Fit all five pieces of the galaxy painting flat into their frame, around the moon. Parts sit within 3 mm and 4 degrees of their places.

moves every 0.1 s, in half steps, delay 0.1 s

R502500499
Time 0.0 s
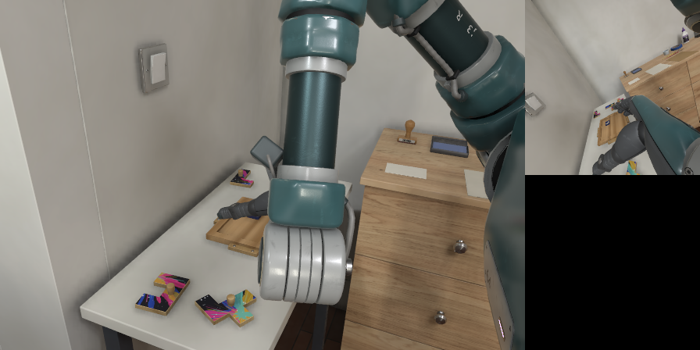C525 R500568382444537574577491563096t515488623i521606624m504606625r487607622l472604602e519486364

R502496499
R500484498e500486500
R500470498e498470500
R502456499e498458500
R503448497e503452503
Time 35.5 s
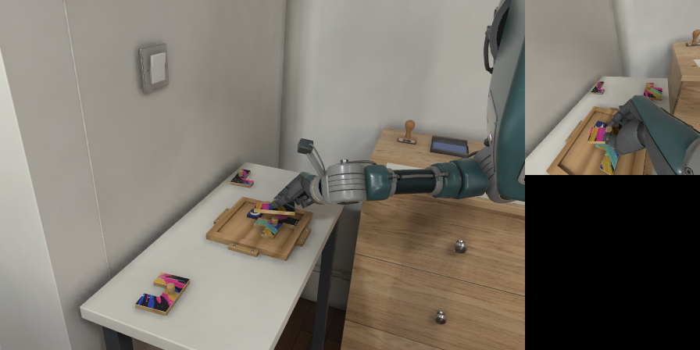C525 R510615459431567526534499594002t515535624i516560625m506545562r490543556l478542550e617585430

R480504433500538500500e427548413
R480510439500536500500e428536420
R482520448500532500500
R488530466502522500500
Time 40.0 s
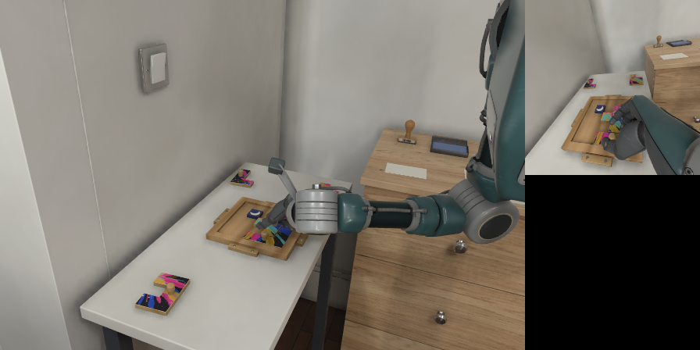C525 R504615443436568534544497590014t515526624i516567626m506544570r490541563l478540556e604592418

R476486481502462507500m500500502r500500502e525482548
R474492481502462507500m500500502r500499502
R473496483502460509500m500500502l501500502
R473498483502462509500m500500502
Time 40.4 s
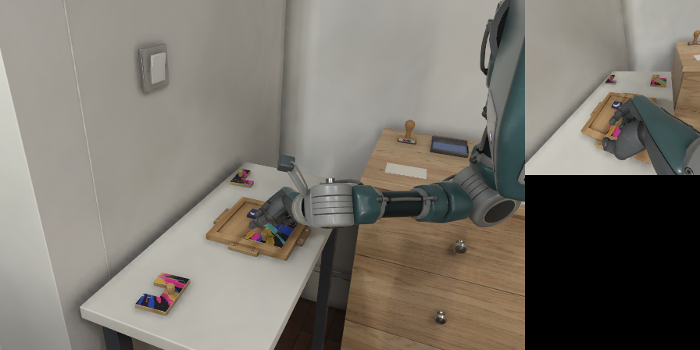C525 R498613439426565516518497598014t515526624i516567626m506543573r490541566l478540558e609589427

R473498483499462510500
R474500481499462510500
R473498483499462510500e509472552
R473498483498462510500e503472552
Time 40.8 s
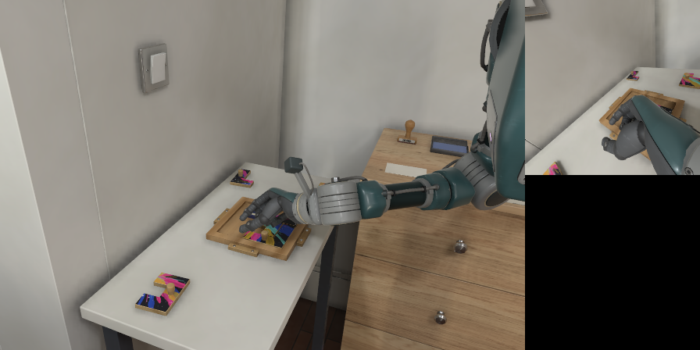C525 R492613434420560495491497600014t515526624i516567626m507543574r490540566l479540559e612584436

R471498484498462510500e499472551
R471500482498462508500e494472546
R471500484499462506500e488470547
R470500482499462504500
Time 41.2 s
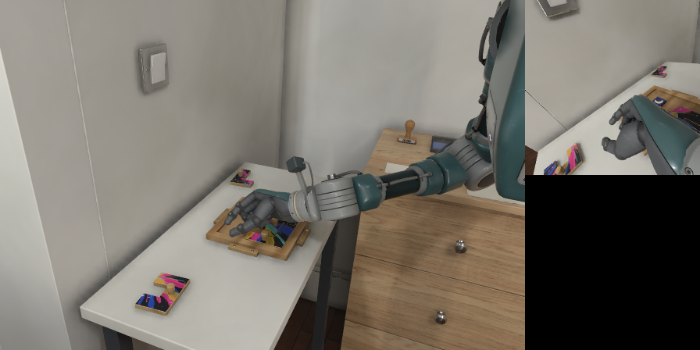C525 R486613431422555472465498594014t515526624i516567626m507543574r490540566l479540559e610579446

R470498482500462502500
R468496481498460500500
R468496481500460498500
R468498481502462499500
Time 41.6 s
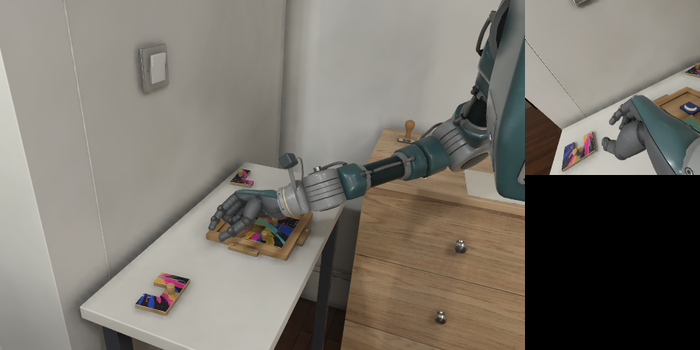C525 R479613427433555451440498580014t515526624i516567626m507543574r490540566l479540559e603572455

R468498479503462497500
R469496478505462495500
R468494479508462494500
R469496478510462492500
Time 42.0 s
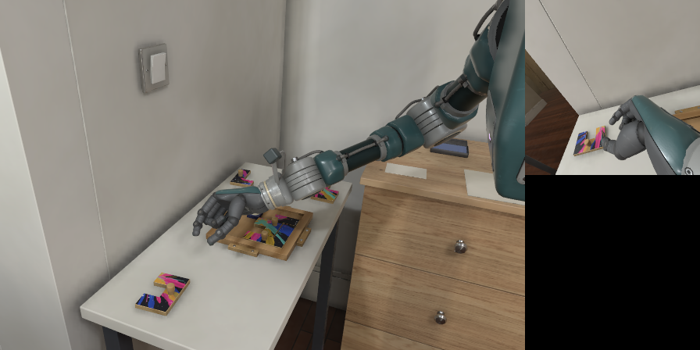C525 R473613422450559437421498561014t515526624i516567626m507543574r490540566l479540559e590562465

R466496479510462492500
R469496478512462495500
R469496478512464495500
R469498476514464495500
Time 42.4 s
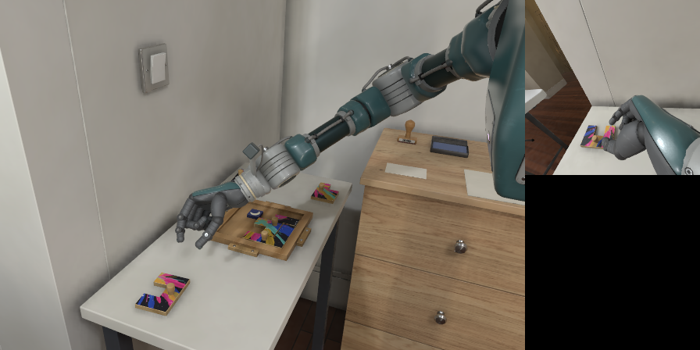C525 R467613419470566431408499538014t515526624i516567626m507543574r490540566l479540559e571546472

R469498478514464495500
R471498476516462496500
R473502477515462498500
R475508475513462497500
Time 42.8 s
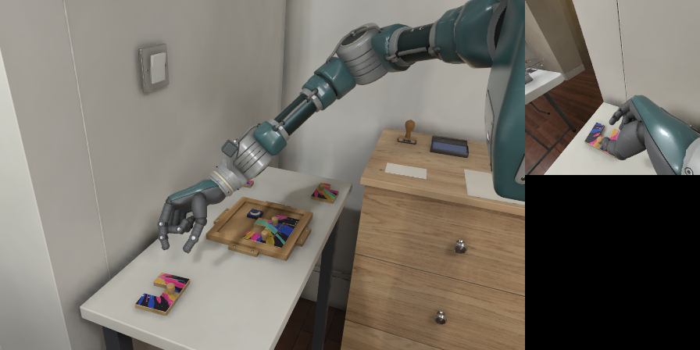C525 R461613415490573432401499513014t515526624i516567626m507543574r490540566l479540559e550530469

R482516475511464499500
R486520474510464501500
R494526474508464500500
R496526476506466500500e460522455
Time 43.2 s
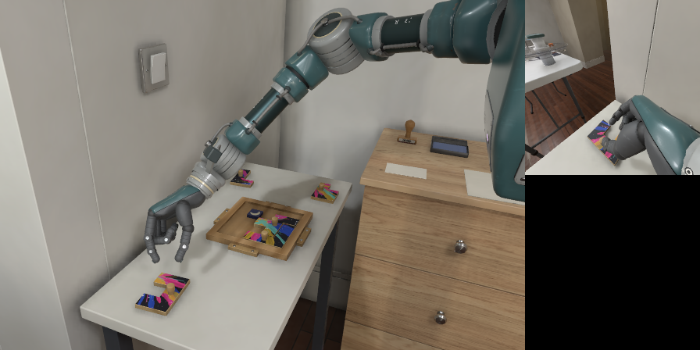C525 R458617411508578437401499486014t515526624i516567626m507543574r490540566l479540559e536526459

R501528480504476501500e483534471
R504528483502488500500
R505518489
hold
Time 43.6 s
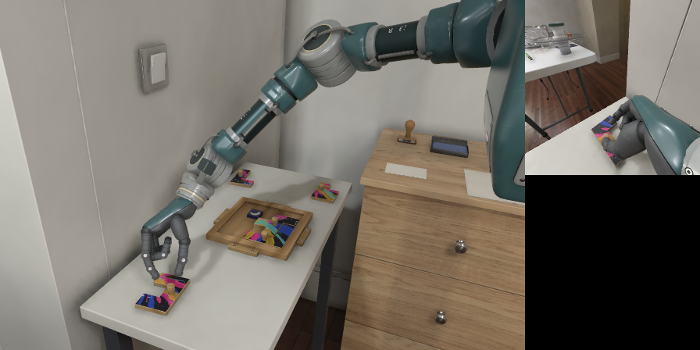C525 R458623408515579440403500475014t515526624i516567626m507543574r490540566l479540559e533532454

hold
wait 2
R506508493
R509518490t500503500i500497500
R509526490i500497499
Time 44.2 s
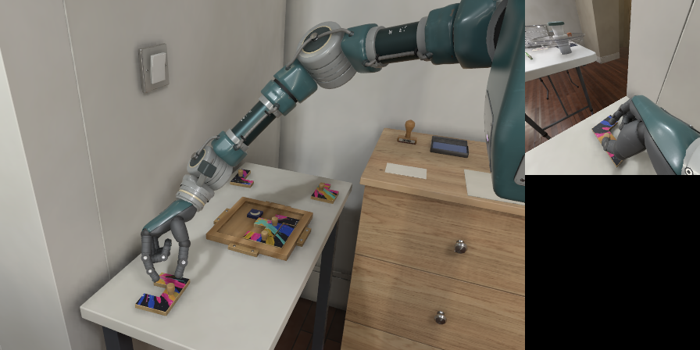C525 R459624407515579440403500475014t515526624i516567626m507543574r490540566l479540559e533533454

R503524495t500507498i500493498m500500498r500500498l500500499
R502516499t500504500i500496500m500500501r500500501l500499500
R500506498m500500501r500500501
R500504498t500501501i500498501l500500501
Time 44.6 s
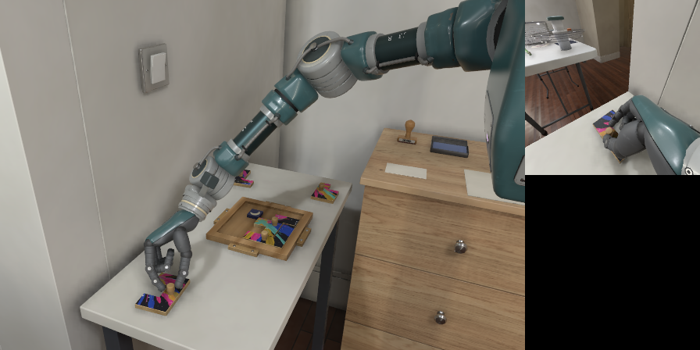C525 R459628407515579440403500475005t515532624i516562625m507543574r490540566l479539559e533536453

Rt500503500i500496500
Rt499504500i500495500
Rt500501500i500498500
Rt500505498i501495498m500500499r500500499l500500499
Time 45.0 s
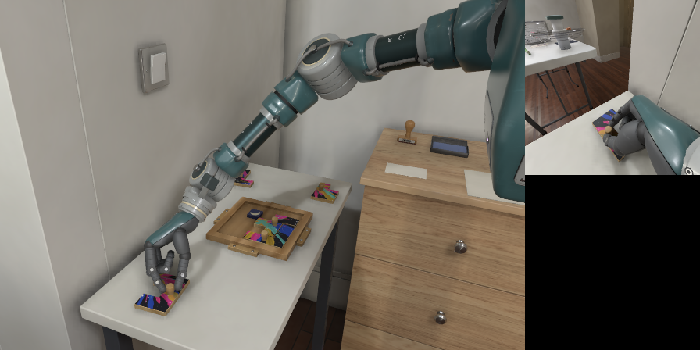C525 R459629407515579440403500475003t515533625i516559626m507543574r490540566l479539560e533537452

Rt501510496i502491496m500500497r500500497l501500497
R503496497t501512496i502489496
R503476497m500500497r500500497l501501497
R500456498500504500500m500500497r500500497
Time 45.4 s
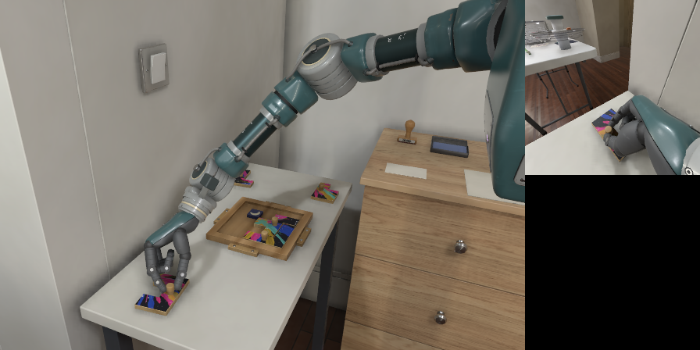C525 R460628407515579440403500475002t515534624i516559625m507544572r490540564l479539557e533535453

R500452500500518500500m500500497r500500497l500500498
R504460501500530500500m500500497r500500497l500500498
R509466506500536500500
R512468511500538500500m500500497r500501497l500501498
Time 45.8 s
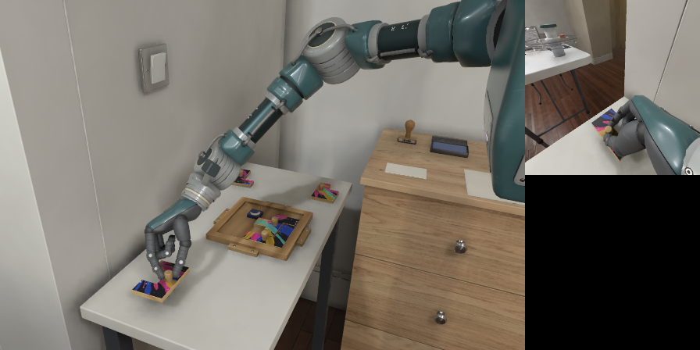C525 R460620407506579438401500490002t515534624i516558625m507544568r490540560l479540554e539529461

R514474518500538500500
R514484524500538500500m500500497r500501498l500501498
R517492529500538500500
R517496529500538500500m500501498r499501498
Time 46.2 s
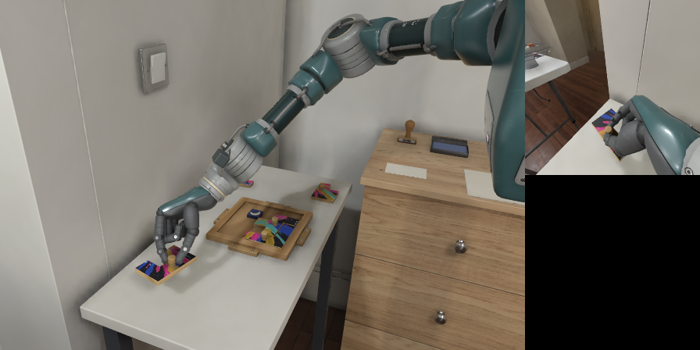C525 R462615411489579439401499517002t515534624i516558625m507544565r491541557l479541552e551531469

R519498530500538500500
R517500529500538500500
R517500529500540500500e549536508
R517500529500540500500e540530504
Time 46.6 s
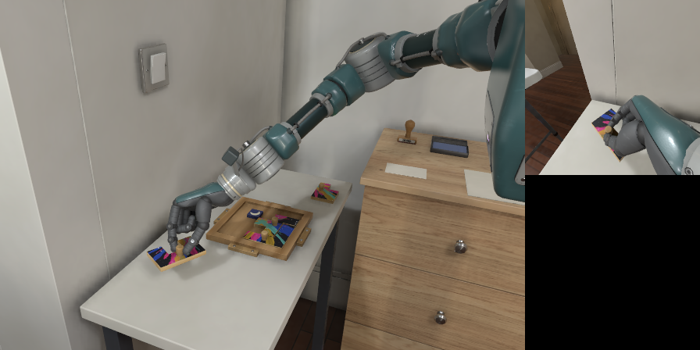C525 R465615418473578444410500543002t515534624i516558625m507545563r490542556l478541551e563540472

R518498527500538500500e537528501
R518500527500538500500e533528500
R518500527500538500500
R518500527500538500500
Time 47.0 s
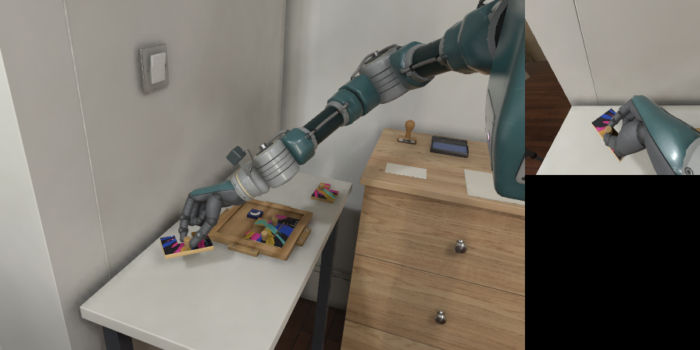C525 R468615425458578454426499567002t515534624i516558625m507545563r490542556l478541551e570546472

R518500527500538500500
R516500527500540500500
R516500527500540500500e504516493
R516500525500538500500t502510497m500500499r500501500l500501499e498512491
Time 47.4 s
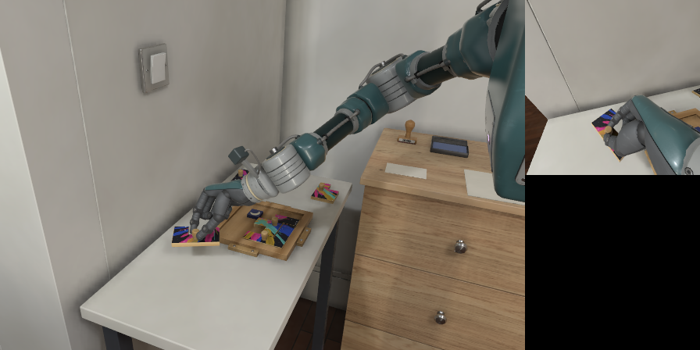C525 R471615432447578467447500585002t515534624i516558625m507545563r490542556l478541551e573550470

R516500525500538498500
R516500527500538498500
R516500527500538500500
R516502525500538500500
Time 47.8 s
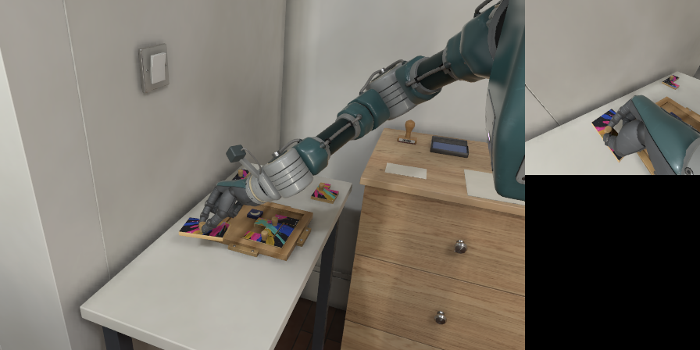C525 R474615438440578483472500596003t516534624i516558625m507545563r490543556l478542551e572553468

R514500526500540500500
R514500526500540498500
R514498526500538498500
R514500526500538500500e495528478
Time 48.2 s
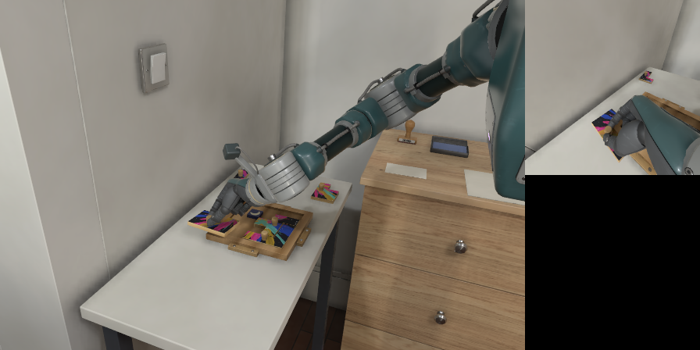C525 R477615445438578500500500600003t516534624i516558625m507545562r490543556l478542551e571558465

R516500527500538500500e501538471
R516500527502540500500e502542468
R514498526502540500500e498538467
R514500526500538498500e494536466
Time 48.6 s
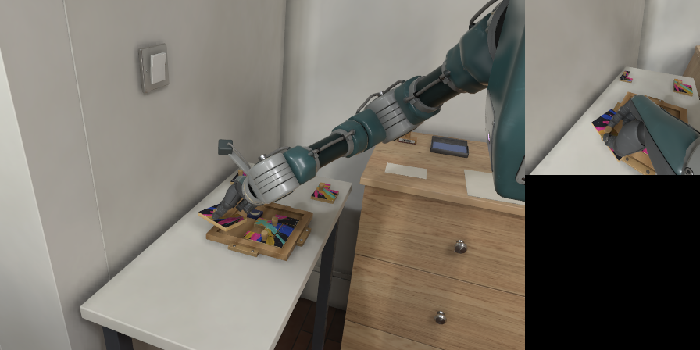C525 R480615451440578518528500596003t516534624i516558625m507545562r490543556l478542551e571566459

R514500526500538498500e495534464
R513500528500538500500e493534461
R513500528502540500500e490532460
R513500528502540500500e486530459
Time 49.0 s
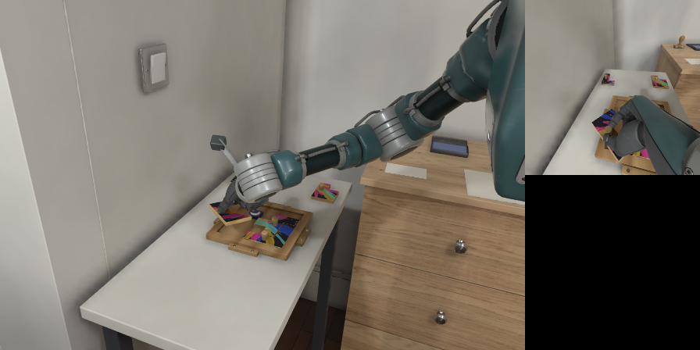C525 R483615458447578533553500585003t516534624i516558625m507545562r490543556l478542551e569573451

R512500526500538500500e484526459
R512500526500538500500e482522458
R512500528500538500500e477518459
R513500528502538499500e475516461
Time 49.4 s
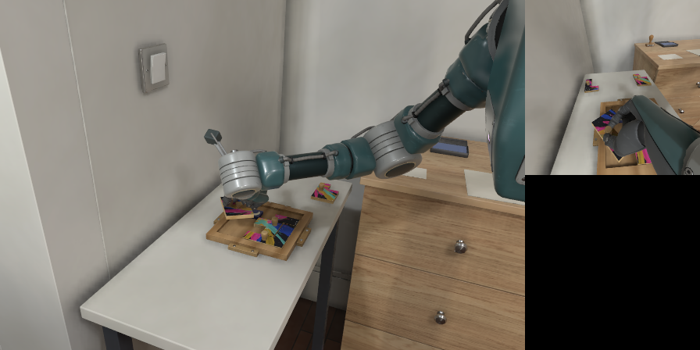C525 R486615465458578546574500567003t516534624i516558625m507545562r490543556l478542551e566577443

R512498528502538499500e472516456
R512498528502540500500e469522436
R513502528500540500500e464520429
R514506526500538498500e460508438
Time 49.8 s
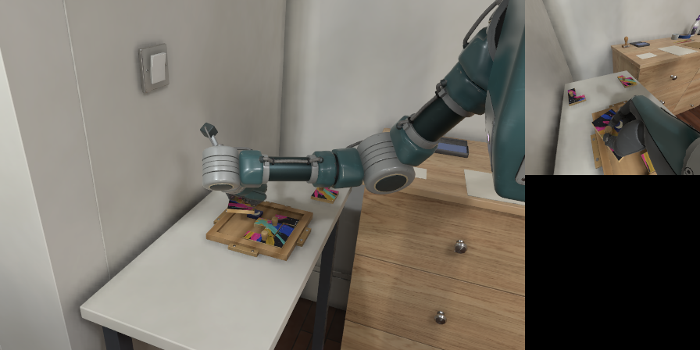C525 R489615471473578556590500543003t516534624i516558625m507545562r490543556l478542551e559581431

R511512521500536498500e455494460
R506520516502534500500e455484476
R504528509502522500500
R503530503500510500500
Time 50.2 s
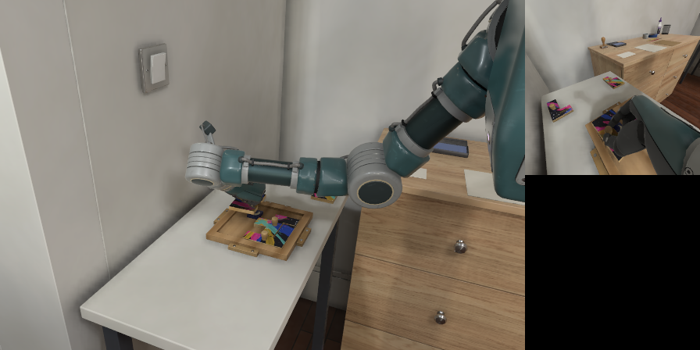C525 R491618476488578561598500519003t516534624i516558625m507545562r490543556l478542551e551580425

R504520499
hold
hold
hold
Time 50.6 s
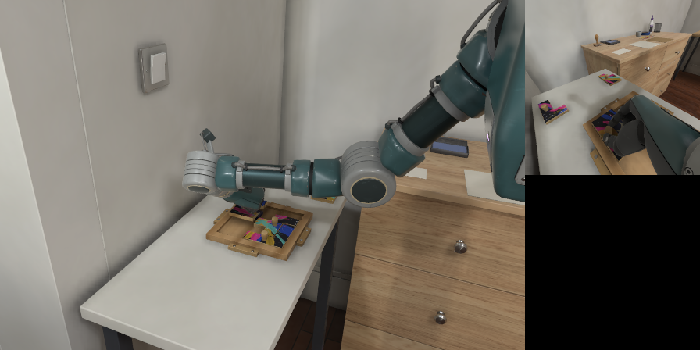C525 R492622477490578561598499517003t516534624i516558625m507545562r490543556l478542551e551580424

hold
R500500498502500499500
R500502498503500495500
R500504498
R501504496
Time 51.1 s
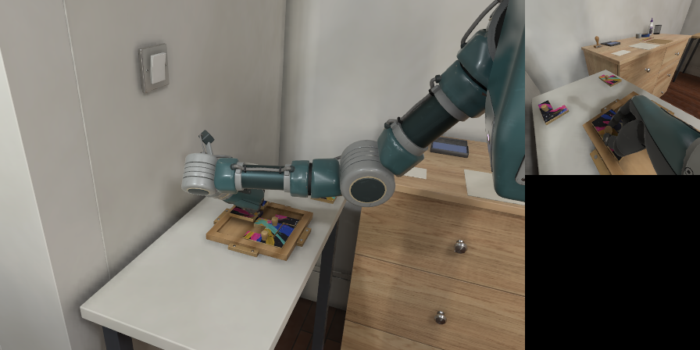C525 R492623477492578563598497517003t516534624i516558625m507545562r490543556l478542551e550579424

R501506496
R503508495
R501508496
R501508496
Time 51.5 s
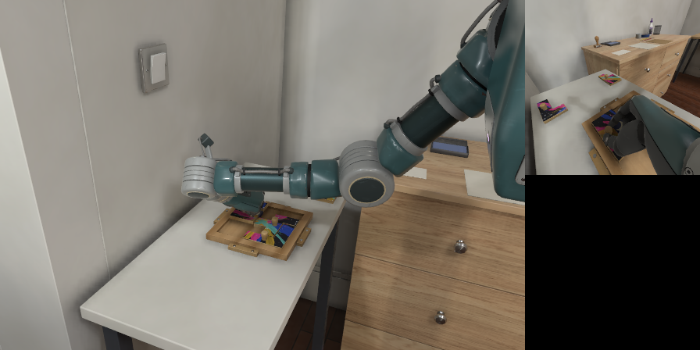C525 R492624477491578562598497517003t516534624i516558625m507545562r490543556l478542551e550579423

R500506498
R502504500
hold
hold
R500500498
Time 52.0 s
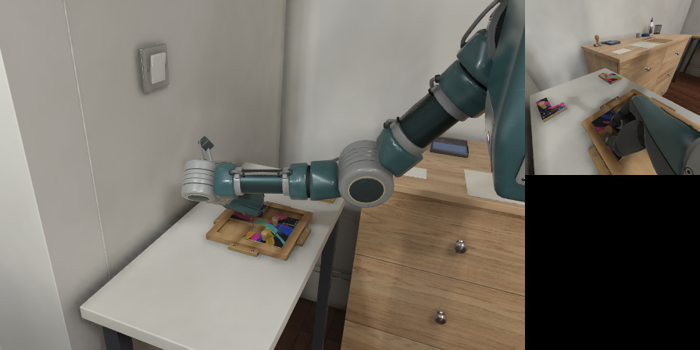C525 R492625477491578563598497517003t516534624i516559625m507545562r490543556l478542551e549579423

hold
Rt501508498i501493498
Rt500503499i500497499
R500502498t500499500i500501500
Rt500498500i500501500
R502498499t500498500i500502500
R502492499t500497500i500502500
R502484499t500495500i500506500m500500502r500499501l500499501
